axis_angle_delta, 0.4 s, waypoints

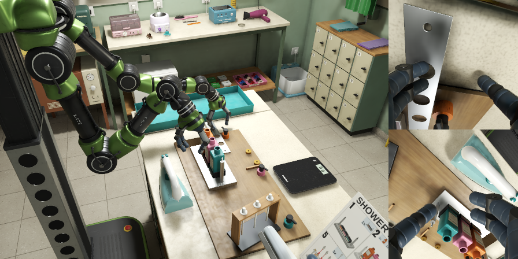R 456 -303 276, 0 0 -100, -75 66 -1, 40, tips 0 -29 145, 12 28 147, -12 28 146. L 711 120 31, 4 -25 -97, 99 14 0, 60, tips 0 39 145, 12 -38 147, -12 -38 147. Base. Camera 236 -1160 1006, 21 78 -59, 96 -28 -3

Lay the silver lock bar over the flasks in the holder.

right position: 0.0 0.0 0.0; gripper: 4.1; thumb: 0.0 0.0 0.0; index: 0.0 0.1 0.0; middle: 0.0 0.1 0.0
left position: -1.7 -1.2 1.8; rotation: 0.88 0.04 -0.47 7.6; thumb: 0.0 0.0 0.0; index: 0.0 0.0 0.0; middle: 0.0 0.0 0.0
base: 0.0 0.0 0.0
